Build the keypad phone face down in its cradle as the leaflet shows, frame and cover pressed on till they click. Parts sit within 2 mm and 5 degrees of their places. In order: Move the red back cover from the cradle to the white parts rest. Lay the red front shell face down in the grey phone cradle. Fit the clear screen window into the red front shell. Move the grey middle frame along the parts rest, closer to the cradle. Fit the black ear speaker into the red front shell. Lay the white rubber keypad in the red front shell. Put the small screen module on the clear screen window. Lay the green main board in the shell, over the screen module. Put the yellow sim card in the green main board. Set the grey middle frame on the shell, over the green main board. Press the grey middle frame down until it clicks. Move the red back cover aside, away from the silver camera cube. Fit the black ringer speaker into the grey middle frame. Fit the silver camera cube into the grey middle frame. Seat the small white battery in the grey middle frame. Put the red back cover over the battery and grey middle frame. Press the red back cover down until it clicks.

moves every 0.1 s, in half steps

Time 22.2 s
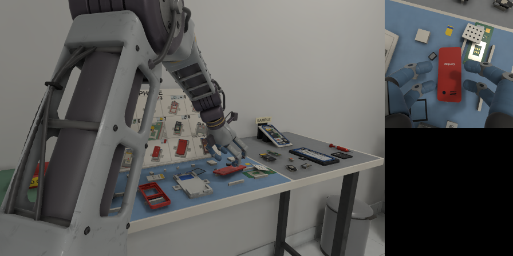C513 R529565430535588533567501426046t518468633i518530633m482531633r482470633e481479326

R420472448501464510500t500501499i500499499m500499499r500501499
R411484442501452510500t500499499i500503499m500503499r500497499
R408490440500446504500
R408494440498444499500
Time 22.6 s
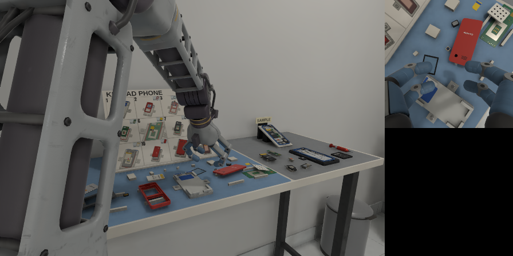C513 R510562418518589542588504453049t518467632i518533632m482533632r482467632e475471310

R407496442495442492500
R407498442495442490500
R407502442493442489500
R409502441492440490500
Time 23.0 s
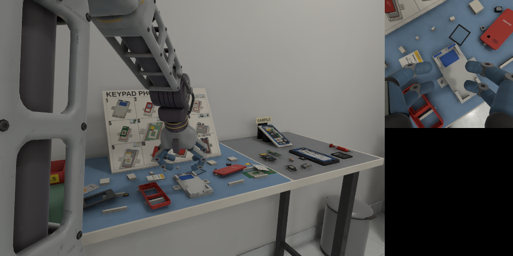C513 R490562406507589544600496494050t518467632i518533632m482533632r482467632e469467296

R414504442496438495500
R417504444499438502500
R431504452504444509500
R447504460506454513500
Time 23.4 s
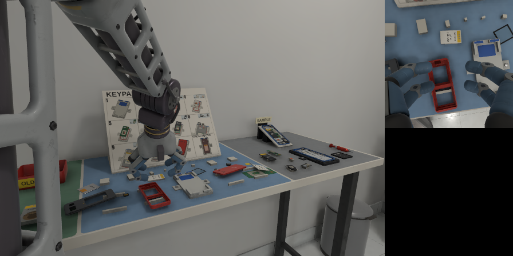C513 R473562395486589544594497535050t518467632i518533632m482533632r482467632e467465285

R467506473507468511500
R481506486505480508500
R493504493
hold
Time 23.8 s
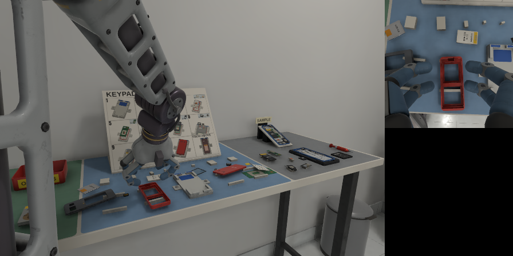C513 R469563392477587545589500546050t518467632i518533632m482533632r482467632e467465283

hold
hold
R504510500500498500500
R509520501500496500500
R509530501
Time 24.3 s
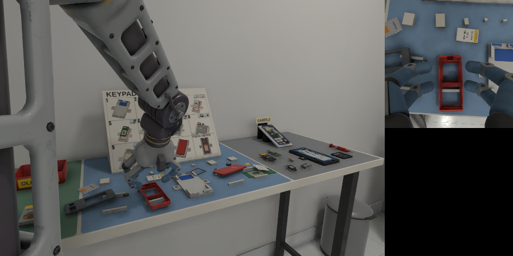C513 R470565392476587544588500547050t518467632i518533632m482533632r482467632e467465284

R506536501500498500500
R502530501
R500520500
hold
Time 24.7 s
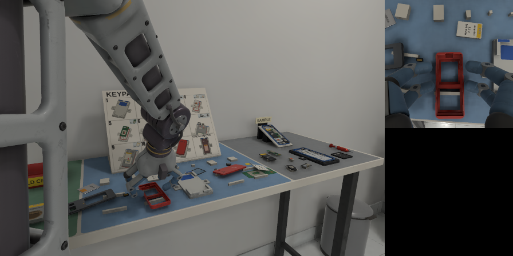C513 R471571393476586544588500548050t518467632i518533632m482533632r482467632e468465288

hold
hold
Rt500503499i500496499m500496499r500504499
Rt500505499i500495499m500495499r500505499
Rt500504499m500495499r500505499
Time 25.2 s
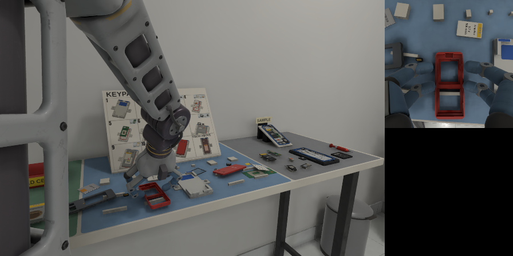C513 R471571393476586544588500548046t518469632i518531631m482532631r482469631e468465288

Rt500502499
Rt500501499
Ri500499500m500497500
Rm500496499r500504499
hold
Rm500495498
Rr500505499
hold
R502496501m500494498r500506498
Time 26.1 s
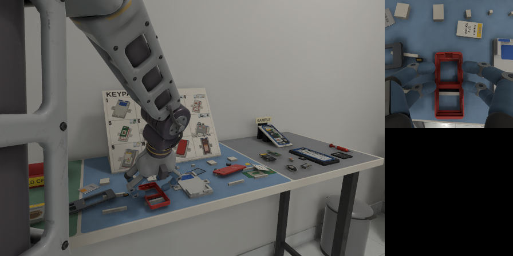C513 R471571393476586544588500548039t518472630i518528631m482530631r482470631e468465288

R502486501
R509472508m500493498r500507498
R522460518499502497500
R541460533500504493500r500508498
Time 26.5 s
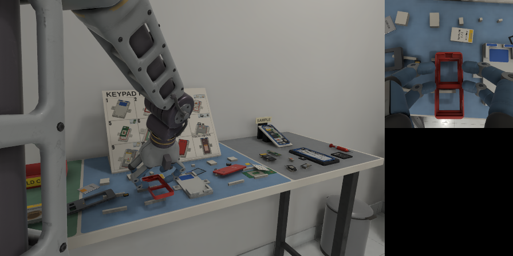C513 R474565395477587544588499547039t518472630i518528631m482530631r482470631e468465287

R562468548503506488500m500492497
R576484559505508489500r500509497
R578498560505508496500m500491497
R569512552506506501500r500510497
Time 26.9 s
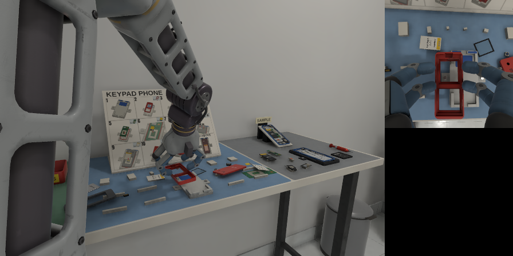C513 R490562407484587547590493543039t518472630i518528631m482530631r482470631e471467295

R554522538505502503500
R536524525503502502500m500490496r500510496
R518522513r500511496
R504514505502500501500m500489496
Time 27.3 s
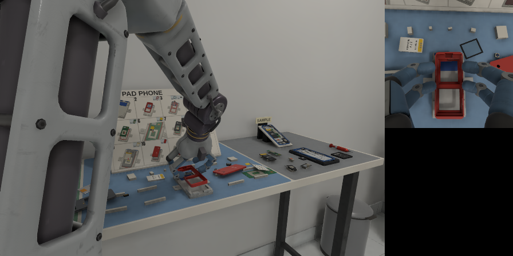C513 R496567412483585549591494542039t518472630i518528631m482530631r482470631e476469303

R500508500
Rm500488495r500512495
hold
Rr500513495
R501500498m500487495
R504504498501500503500r500514494
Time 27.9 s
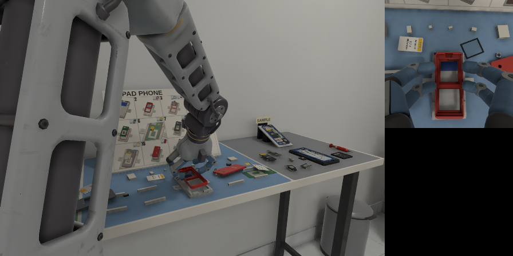C513 R496567411483585549591494542039t518472630i518528631m482530631r482470631e476469303

R504506498502500504500
R503508499m500486495
R501506498m500486494r500515494
R499506497m500485494r500515493
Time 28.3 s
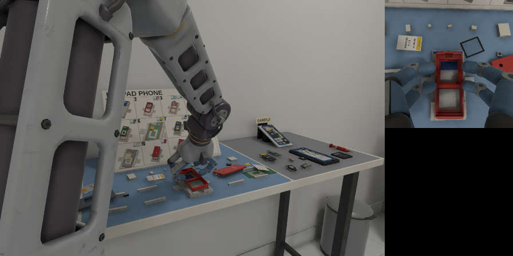C513 R497568411481584550591495542039t518472630i518528631m482530631r482470631e477469304

R498504496499500502500
R499504497495500504500r500516493
R502506501491500506500m500484493
R502510501491500506500
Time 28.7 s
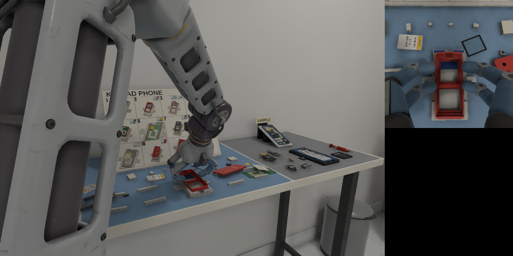C513 R497570411479585548591499542039t518472630i518528631m482530631r482470631e478470305

R502508501494500506500m500483492r500517492
hold
Rm500482492
Rr500518492
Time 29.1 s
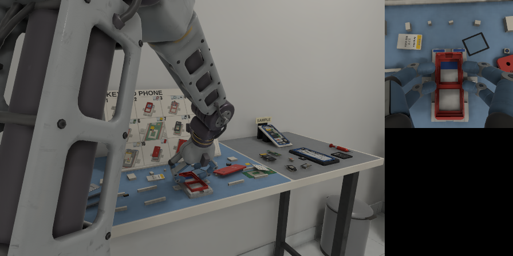C513 R497571411477586546591502542039t518472630i518528631m482530631r482470631e479470307

Rr500518491
Rt500496500i500504500m500486492r500514492
Rt500493504i500508504m500488498r500511498
Ri500507504m500489499r500510499
Rm500490500r500510500
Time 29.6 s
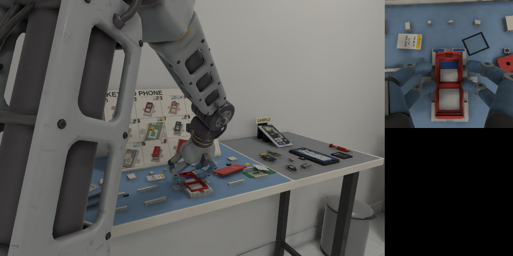C513 R497571411477586546591502542053t518466634i518535634m482529633r482470633e479470307

Rm500492500r500509500
Rm500493500r500508500
Rm500494499r500506499
Rm500495499r500505499
Rm500496499r500504499
Rt500499501m500498500r500503499
Rm500499500r500502499
Rm500501500r500500499
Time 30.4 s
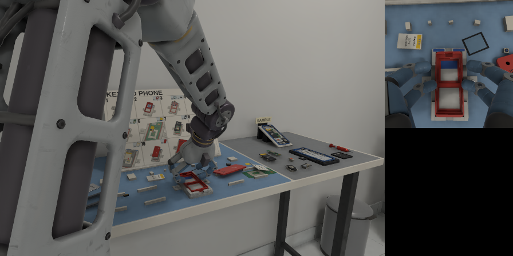C513 R497570411477586546591502542054t518465635i518535635m482529634r482471634e479470307

Rr500499499
Rm500502500r500498500
Rm500503500r500496501
Rm500504501r500495501
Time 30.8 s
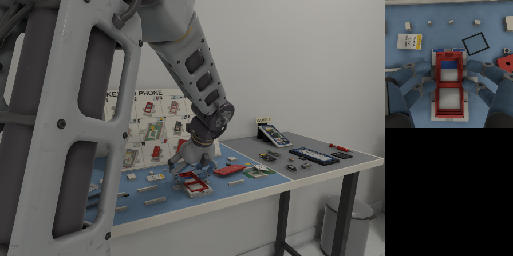C513 R497571411477586546591502542054t518464635i518535635m482531634r482469634e479470307

Rm500504501
hold
hold
R500494500t500505495i500497496m500498495r500503496
